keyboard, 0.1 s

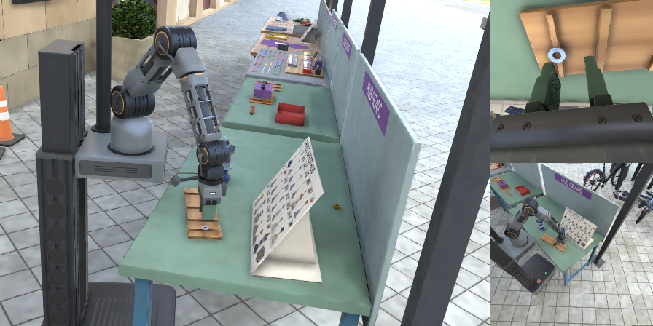R -34 702 1325, 0 100 2, -24 -2 97, 33. Base. Camera 1617, 4 37 93, 99 -11 0

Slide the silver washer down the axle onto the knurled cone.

> f5 s4
